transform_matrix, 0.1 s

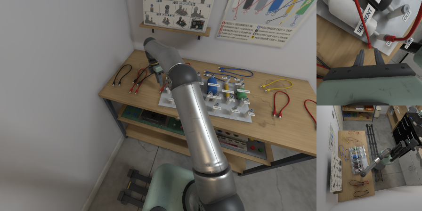R 565 351 874, -14 -29 -95, -70 -65 30, 30. Base. Camera 2 173 1422, 56 19 -80, 32 -95 0
matrix: 0.701 -0.699 -0.142 0.565 -0.705 -0.649 -0.285 0.351 0.108 0.300 -0.948 0.874; gripper: 0.030
base: 0.000 0.000 0.000

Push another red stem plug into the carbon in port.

matrix: 0.700 -0.700 -0.141 0.565 -0.706 -0.649 -0.284 0.350 0.107 0.299 -0.948 0.871
